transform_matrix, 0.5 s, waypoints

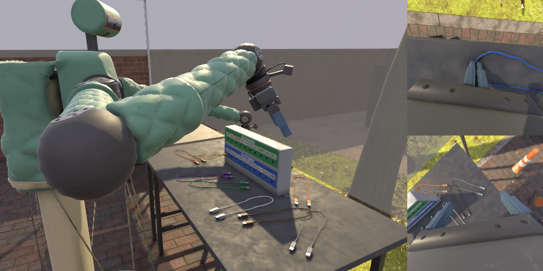R 571 -503 402, 47 -17 -87, -35 -94 0, 110. L 898 387 13, 5 0 -100, -2 -100 -1, 3. Base. Camera 151 -1140 590, 28 92 -28, 96 -29 -2
right matrix: 0.811 -0.353 0.467 0.571 -0.308 -0.936 -0.174 -0.503 0.498 -0.003 -0.867 0.402; gripper: 0.110
left matrix: 0.999 -0.022 0.048 0.898 -0.022 -1.000 0.004 0.387 0.048 -0.005 -0.999 0.013; gripper: 0.003
base: 0.000 0.000 0.000

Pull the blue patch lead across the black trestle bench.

right matrix: 0.811 -0.353 0.467 0.571 -0.307 -0.936 -0.175 -0.503 0.499 -0.002 -0.867 0.402
left matrix: 0.999 0.011 0.047 0.891 0.011 -1.000 -0.003 0.425 0.047 0.004 -0.999 0.027; gripper: 0.000
